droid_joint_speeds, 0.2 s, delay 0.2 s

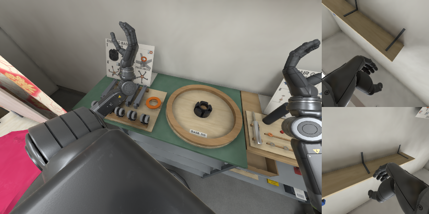R joints 42 28 -40 105 -75 -17 -18, 581 -109 494, 57 -15 81, 41 91 -12, 42, tips 15 18 124, 21 75 125, 4 75 125, -12 76 122, -27 78 110. L joints -15 42 17 121 -109 -50 35, 346 504 475, 2 69 72, -71 52 -48, 40, tips 15 -19 124, 21 -75 125, 4 -74 125, -12 -75 122, -27 -77 109. Torso joints 348. Base. Head 39 52. Camera 53 49 652, 47 38 -80, 63 -78 -1

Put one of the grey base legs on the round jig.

[-0.19, 0.00, 0.03, 0.25, 0.59, -0.34, -0.02, 0.57, 0.000, 0.000, 0.000, 0.000, 0.000, 0.000, 0.000, 0.000, 0.000, 0.000, 0.000, 0.000, 0.000, 0.000, 0.000, 0.07, -0.30, 0.01, -0.04, 0.31, -0.20, 0.39, 0.59, 0.000, 0.000, 0.000, 0.000, 0.000, 0.000, 0.000, 0.000, 0.000, 0.000, 0.000, 0.000, 0.000, 0.000, 0.000, 0.000, 0.000, 0.000, 0.00, 0.00, 0.00]
